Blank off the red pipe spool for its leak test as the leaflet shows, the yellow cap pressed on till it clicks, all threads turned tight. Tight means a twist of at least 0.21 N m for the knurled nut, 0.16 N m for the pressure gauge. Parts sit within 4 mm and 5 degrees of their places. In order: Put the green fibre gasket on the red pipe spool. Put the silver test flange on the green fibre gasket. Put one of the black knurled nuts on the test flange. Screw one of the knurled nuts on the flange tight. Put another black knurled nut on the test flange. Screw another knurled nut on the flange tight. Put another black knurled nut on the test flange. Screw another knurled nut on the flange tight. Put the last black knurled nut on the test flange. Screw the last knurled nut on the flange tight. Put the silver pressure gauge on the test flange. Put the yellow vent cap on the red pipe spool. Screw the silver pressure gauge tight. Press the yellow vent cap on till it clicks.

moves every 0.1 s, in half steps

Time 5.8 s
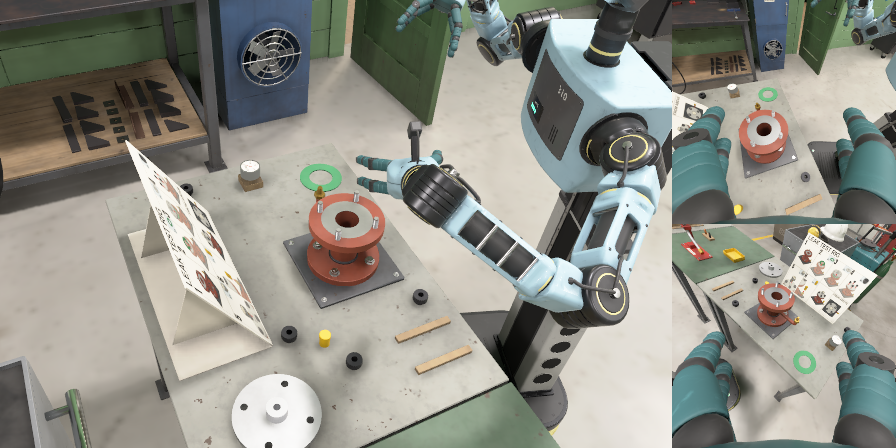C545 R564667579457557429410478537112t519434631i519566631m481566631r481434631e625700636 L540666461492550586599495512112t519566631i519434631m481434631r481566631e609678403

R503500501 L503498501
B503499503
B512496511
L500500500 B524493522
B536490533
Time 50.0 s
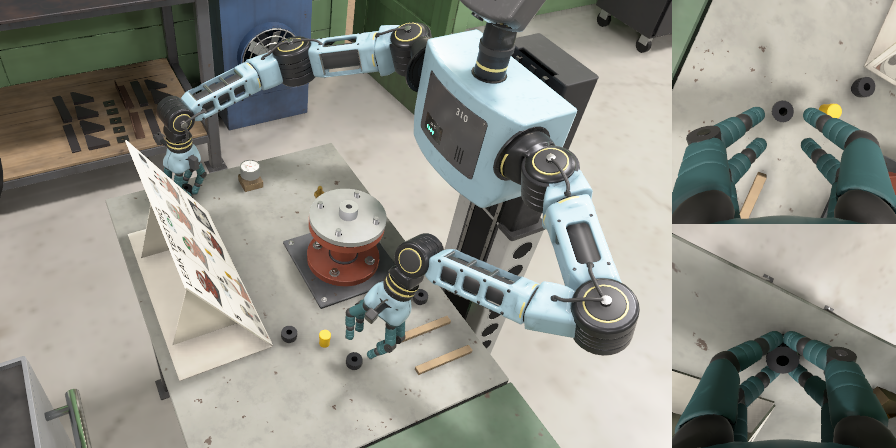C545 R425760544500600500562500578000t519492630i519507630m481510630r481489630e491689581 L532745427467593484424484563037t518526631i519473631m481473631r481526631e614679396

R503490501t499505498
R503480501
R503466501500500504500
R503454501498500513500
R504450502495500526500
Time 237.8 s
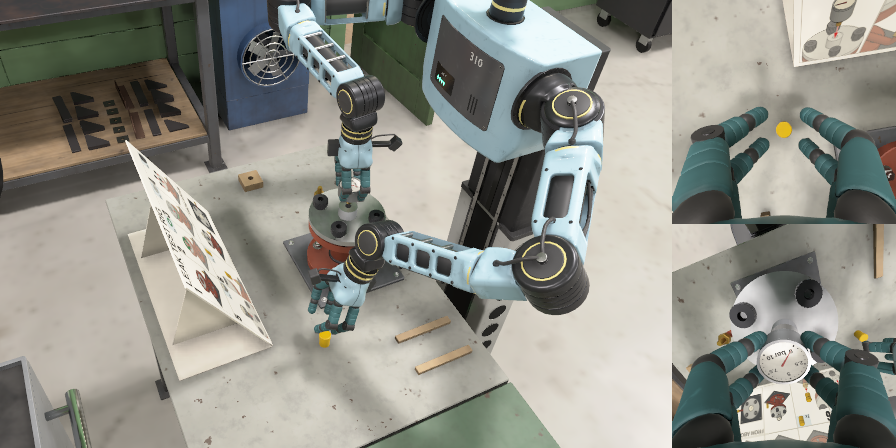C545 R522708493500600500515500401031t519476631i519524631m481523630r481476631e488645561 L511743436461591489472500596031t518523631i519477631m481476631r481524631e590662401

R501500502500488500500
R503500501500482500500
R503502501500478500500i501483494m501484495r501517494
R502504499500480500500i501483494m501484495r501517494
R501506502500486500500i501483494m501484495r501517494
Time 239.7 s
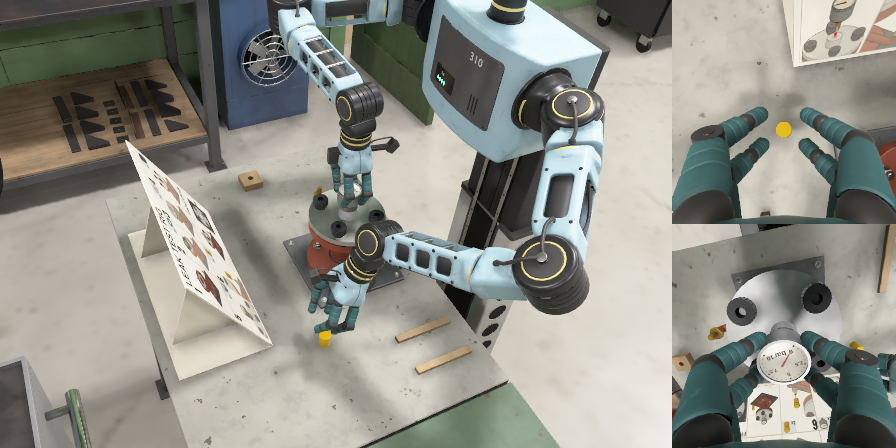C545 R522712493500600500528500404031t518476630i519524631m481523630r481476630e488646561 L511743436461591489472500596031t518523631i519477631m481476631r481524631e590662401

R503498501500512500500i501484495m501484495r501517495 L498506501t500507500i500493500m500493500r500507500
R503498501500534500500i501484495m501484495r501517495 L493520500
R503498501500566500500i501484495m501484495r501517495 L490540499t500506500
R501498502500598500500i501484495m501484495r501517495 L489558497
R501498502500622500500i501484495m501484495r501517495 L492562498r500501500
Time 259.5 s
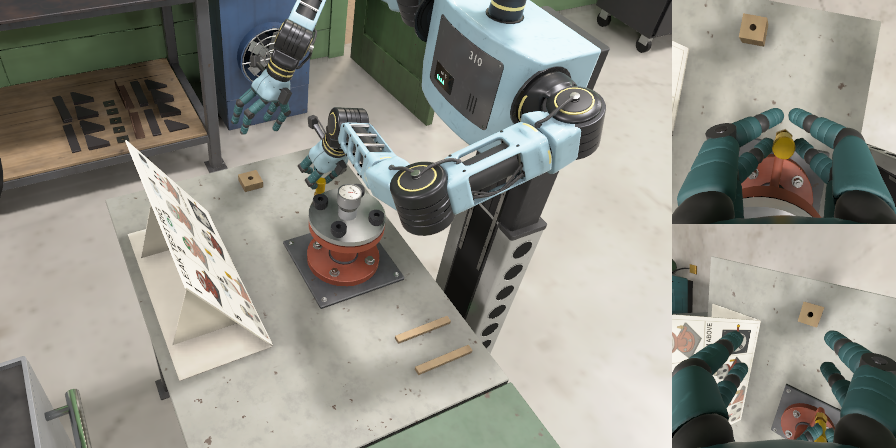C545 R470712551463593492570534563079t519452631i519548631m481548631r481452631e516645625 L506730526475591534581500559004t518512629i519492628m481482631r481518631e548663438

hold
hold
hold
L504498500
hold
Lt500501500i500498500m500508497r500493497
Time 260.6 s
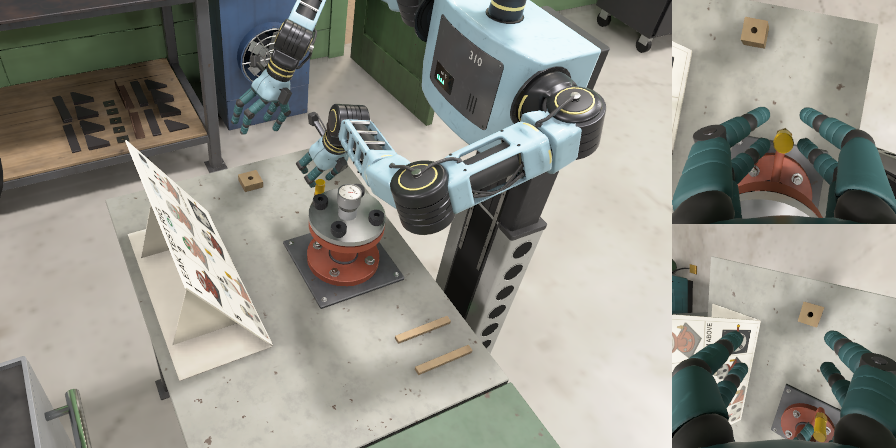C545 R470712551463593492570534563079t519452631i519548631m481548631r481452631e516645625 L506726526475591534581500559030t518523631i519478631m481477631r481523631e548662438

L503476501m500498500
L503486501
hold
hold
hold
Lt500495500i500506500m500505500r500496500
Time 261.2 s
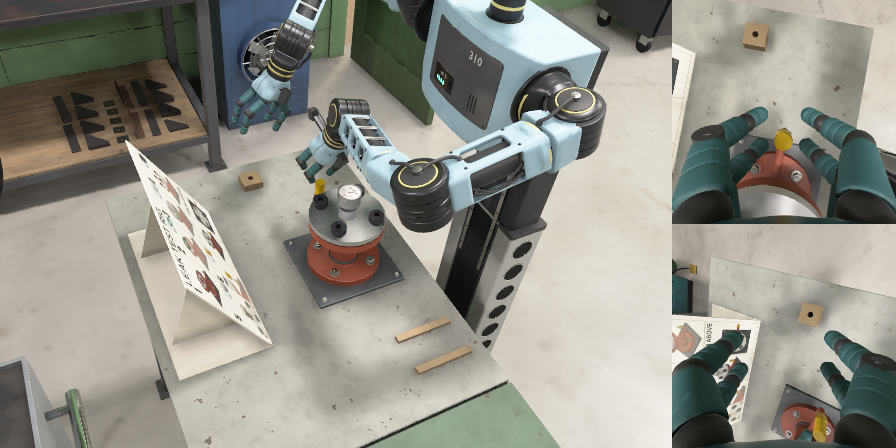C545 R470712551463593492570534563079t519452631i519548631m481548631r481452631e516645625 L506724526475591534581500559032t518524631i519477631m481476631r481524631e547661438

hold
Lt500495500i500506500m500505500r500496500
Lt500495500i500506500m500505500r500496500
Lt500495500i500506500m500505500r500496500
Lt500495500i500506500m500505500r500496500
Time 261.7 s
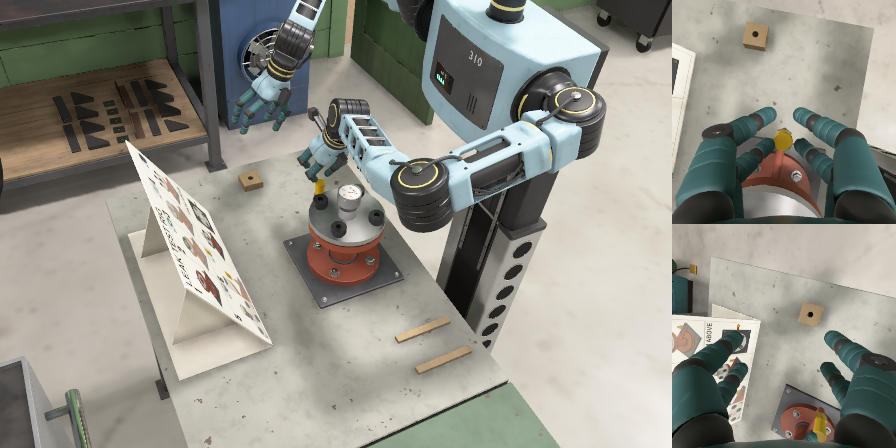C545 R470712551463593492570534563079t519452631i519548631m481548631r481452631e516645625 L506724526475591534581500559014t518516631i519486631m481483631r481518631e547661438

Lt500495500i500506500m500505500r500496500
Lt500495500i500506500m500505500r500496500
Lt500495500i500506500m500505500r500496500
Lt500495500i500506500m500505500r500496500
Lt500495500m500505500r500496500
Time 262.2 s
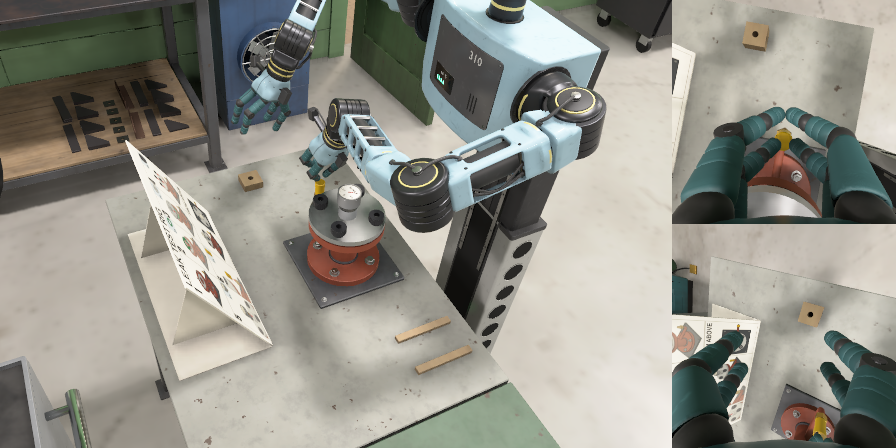C545 R470712551463593492570534563079t519452631i519548631m481548631r481452631e516645625 L506724526475591534581500559000t518508631i519494632m481490631r481513631e547661438

Lt500495500m500505500r500496501
Lm500505500r500501500
L502502499t500496498i500507497m500504498r500496499
L502504499t500495498m500505498r500495498
L502508499i500508496
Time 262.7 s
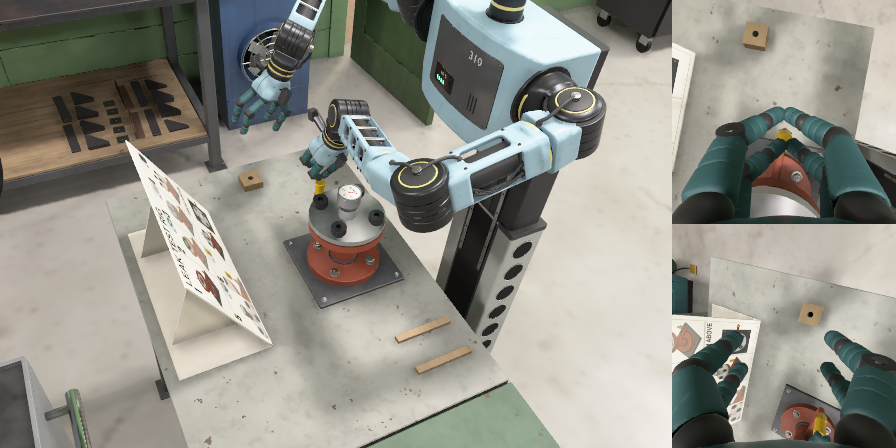C545 R470712551463593492570534563079t519452631i519548631m481548631r481452631e516645625 L506725526475591534581500559000t518506631i519494632m481496630r481509630e547661438

L503510498
L504510500
L504510500t500496498i500507497
L503508501i500506497
L502510499
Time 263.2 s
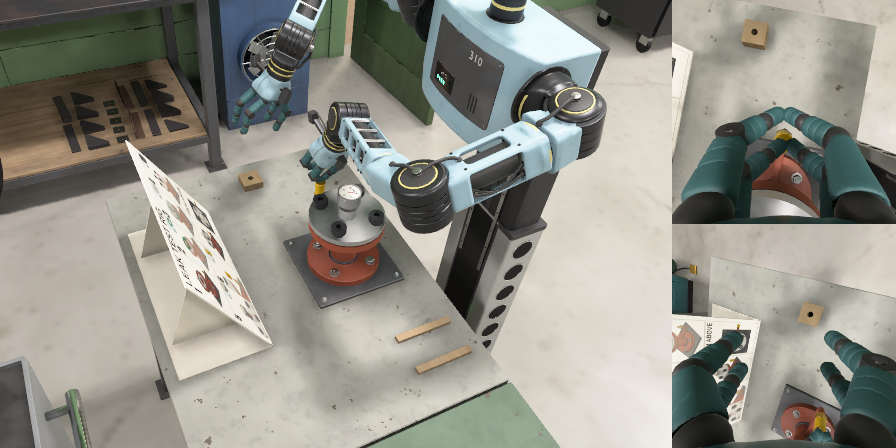C545 R470712551463592492570534563079t519452631i519548631m481548631r481452631e516645625 L506726526475591534581500559000t518506631i519494632m481496630r481509630e547661438

L502512499t500497498
L502514499
Li500506497
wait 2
L502506499t500501500i500501499m500499501r500501501
L502500499t500519502i500483502m500482503r500516503
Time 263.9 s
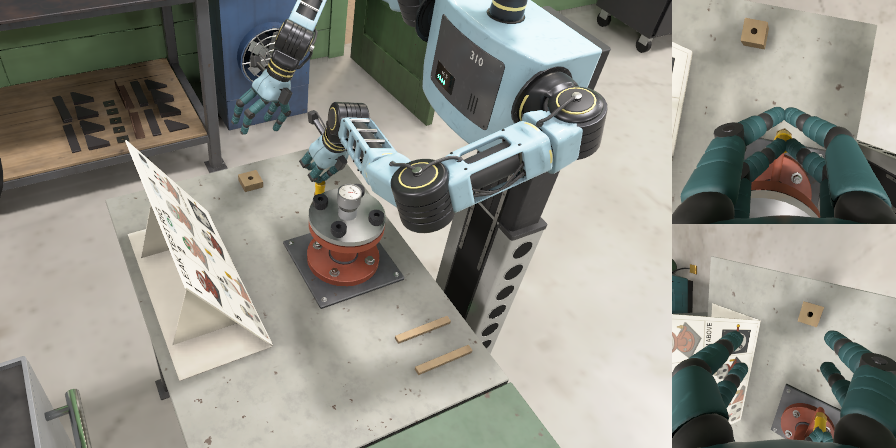C545 R470712551463592492570534563079t519452631i519548631m481548631r481452631e516645625 L506726526476591533581500559000t518508631i519493631m481495630r481509630e547662438

L502492499t500537501i500463501m500463502r500533502
L503480498t500538500i500459500m500463503r500539502
L502460496t500526498m500462499r500530499
L506442491498498501500m500481498r500515498
L513426471495492503500
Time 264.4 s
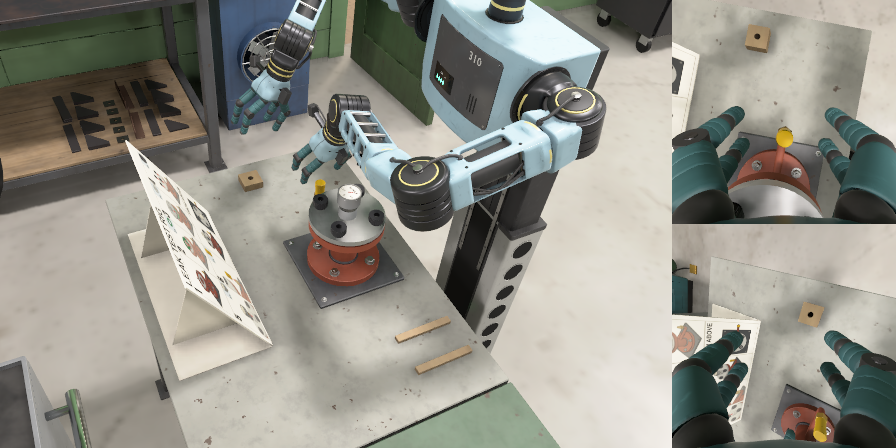C545 R469712551463593492570534563079t519452631i519548631m481548631r481452631e516645625 L506722526475591533581500559079t518548631i519453632m481454632r481546632e547659437

L520416445490486506500i500498499m500498499
L528416419485478509500r500501500
L533422400483474510500t500499500i500501500
L536432391485470509500
L538440383487468506500
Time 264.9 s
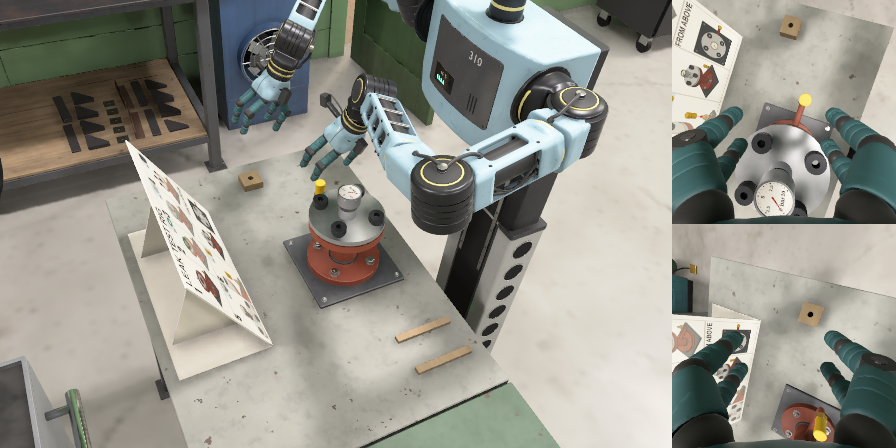C545 R470712551463593491570534563079t519452631i519548631m481548631r481452631e516645625 L511704508465591520570511571081t518548631i519452631m481452631r481548631e551649426

L539450380491466501500
L539460375494466499500
L539472373496464498500
L541484372497464495500
L540498370497464495500
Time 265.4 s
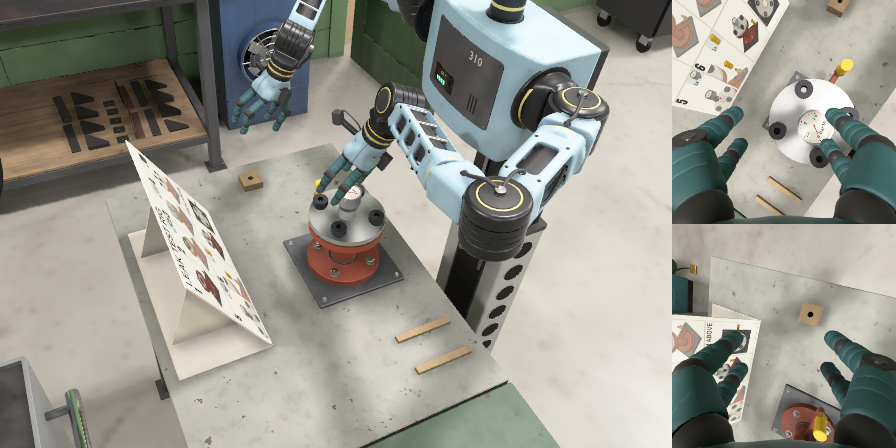C545 R470712551463593491570534563079t519452631i519548631m481548631r481452631e516645625 L518698483462592509551513585080t518548631i519452631m481452631r481548631e566644409

L538512371496464493500
L535528373496464490500
L535544378495466489500e594504461
L532562384496468490500
L531576394495470496500
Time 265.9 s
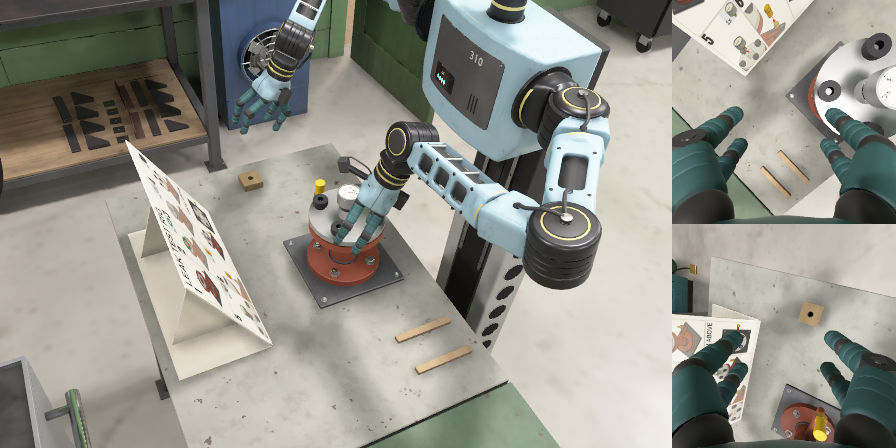C545 R470712551463593492570534563079t519452631i519548631m481548631r481452631e516645625 L524705458466594499530512594080t518548631i519452631m481452631r481548631e587644398

L532586407496474500500
L532588422494478506500
L527576441494484506500
L521558461496488505500
L512534478
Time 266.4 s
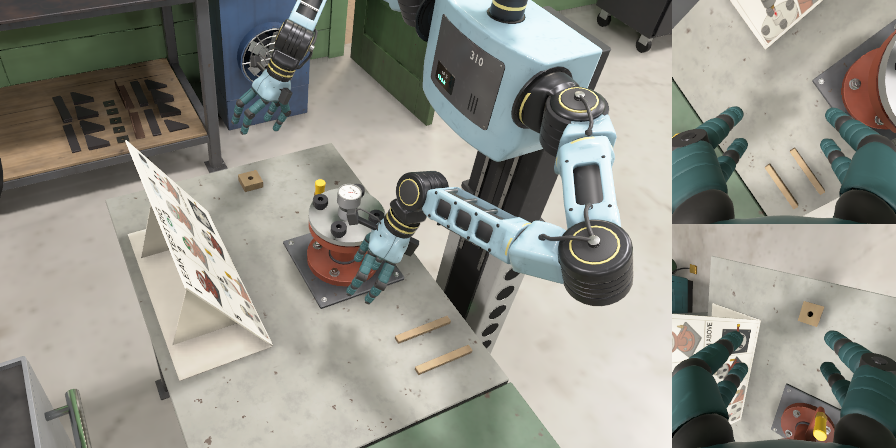C545 R470712550463593492570534563079t519452631i519548631m481548631r481452631e516645625 L529721444464593491517516597080t518548631i519452631m481452631r481548631e600650396

hold
L503506498
hold
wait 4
L501500502
hold
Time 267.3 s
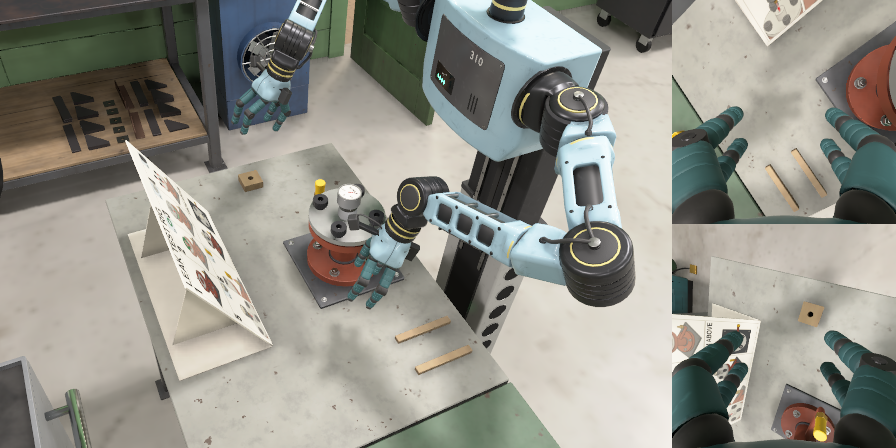C545 R470712550463593492570534563079t519452631i519548631m481548631r481452631e516645625 L529722443464593491516516597080t518548631i519452631m481452631r481548631e601650396

L501500502
hold
hold
hold
hold
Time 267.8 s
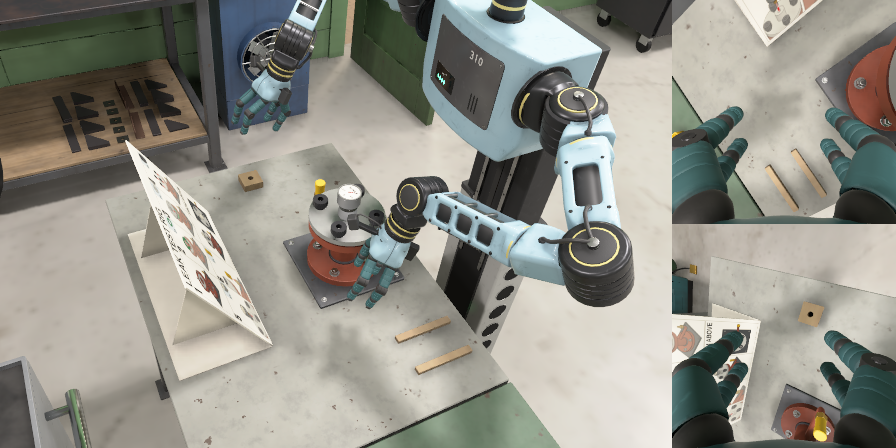C545 R470712550463593492570534563079t519452631i519548631m481548631r481452631e516645625 L529722444464593491516516597080t518548631i519452631m481452631r481548631e601651396

hold
hold
hold
hold
hold
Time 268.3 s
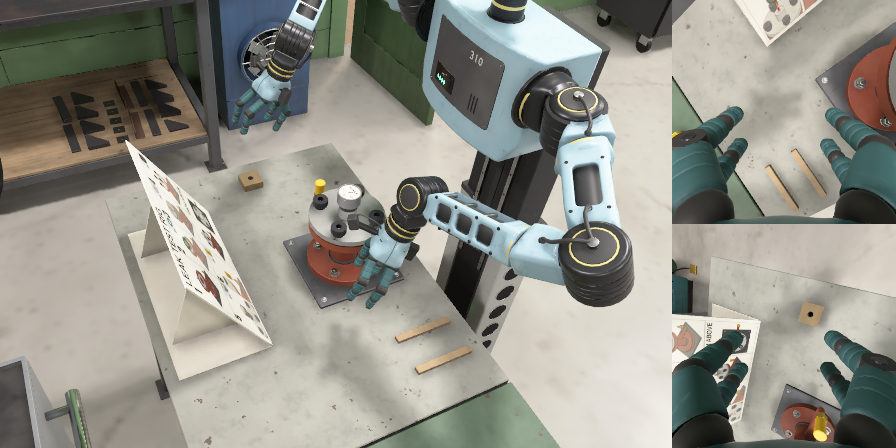C545 R470712550463593492570534563079t519452631i519548631m481548631r481452631e516645625 L529722444464593491516516597080t518548631i519452631m481452631r481548631e601651396

done
